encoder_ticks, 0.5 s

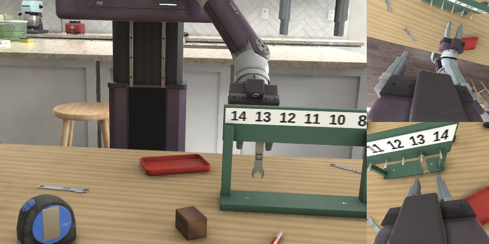R joints -62 89 9 43 -78 45 127, 466 249 885, 76 -4 -65, -5 -100 1, 42. L joints 27 22 19 105 0 33 -27, 390 358 1089, 0 0 -100, 0 -100 0, 94. Torso joints 857. Camera 1249 117 1102, -97 0 -23, -1 100 2
1341,3064,2156,2540,1163,2560,3492,42,2354,2303,2269,3245,2048,2423,1742,94,857

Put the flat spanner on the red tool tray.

1349,3073,2152,2531,1161,2553,3488,28,2354,2303,2269,3244,2047,2423,1743,94,857
